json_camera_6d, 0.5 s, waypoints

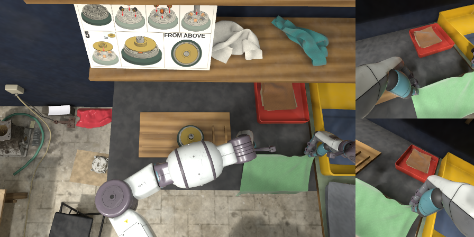R 571 148 1089, -14 59 79, -1 -80 60, 0, tips 20 54 153, 33 64 155, 6 65 153. L 312 146 1086, 34 61 72, 1 76 -65, 0, tips 20 -49 154, 31 -61 154, 5 -60 154. Base. Camera 1209, 0 -26 -97
{"right": {"position": [0.571, 0.148, 1.089], "rotation": [-0.989, -0.078, -0.122, -0.011, -0.802, 0.597], "gripper": 0.000, "thumb": [0.020, 0.054, 0.153], "index": [0.033, 0.064, 0.155], "middle": [0.006, 0.065, 0.153]}, "left": {"position": [0.312, 0.146, 1.086], "rotation": [0.939, -0.228, -0.257, 0.007, 0.761, -0.649], "gripper": 0.000, "thumb": [0.020, -0.049, 0.154], "index": [0.031, -0.061, 0.154], "middle": [0.005, -0.060, 0.154]}, "base": [0.000, 0.000, 0.000]}

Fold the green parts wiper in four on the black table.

{"right": {"position": [0.571, 0.106, 1.120], "rotation": [-0.989, -0.081, -0.124, -0.004, -0.821, 0.571], "gripper": 0.000, "thumb": [0.023, 0.074, 0.144], "index": [0.029, 0.048, 0.149], "middle": [0.007, 0.060, 0.151]}, "left": {"position": [0.311, 0.104, 1.118], "rotation": [0.940, -0.210, -0.269, 0.006, 0.799, -0.602], "gripper": 0.000, "thumb": [0.024, -0.074, 0.145], "index": [0.029, -0.046, 0.148], "middle": [0.006, -0.053, 0.150]}, "base": [0.000, 0.000, 0.000]}
